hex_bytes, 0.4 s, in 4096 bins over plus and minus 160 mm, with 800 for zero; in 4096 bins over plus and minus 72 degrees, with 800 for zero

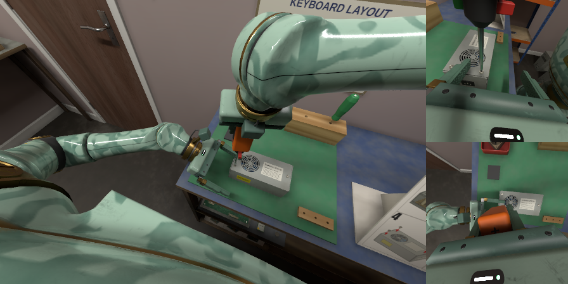R 70 285 231, 2 94 34, 100 1 -9, 42. L 57 443 192, 85 40 -35, -40 4 -92, 109. Base. Camera 1347, 0 82 57, 100 0 0

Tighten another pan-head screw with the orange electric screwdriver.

7D980985D800800800B5A800800800800800800019800800800
